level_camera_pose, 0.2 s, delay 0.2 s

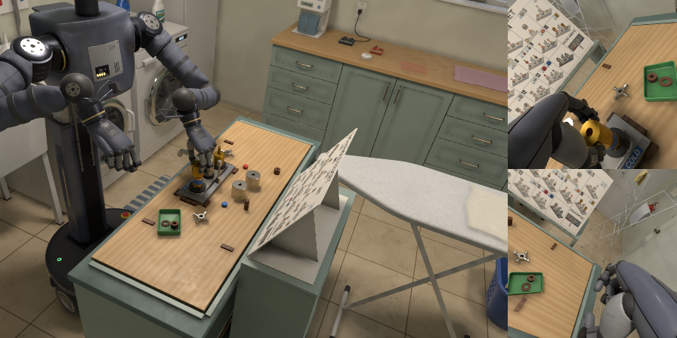R -261 651 849, 0 100 0, 88 0 -48, 21, tips 16 22 107, 17 71 108, 6 44 74, -10 40 66, -22 38 59. L -86 796 1092, 0 100 0, -70 0 71, 33, tips 14 -23 124, 24 -70 125, 7 -71 125, -10 -43 56, -22 -41 51. Base. Camera 1774, 7 58 81, 99 -12 0
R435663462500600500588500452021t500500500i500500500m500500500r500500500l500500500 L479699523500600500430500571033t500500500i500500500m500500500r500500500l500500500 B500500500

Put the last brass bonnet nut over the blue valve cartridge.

Rl501500499 L478709523500600500430500571018t502479494i499511497m499511497l501501501
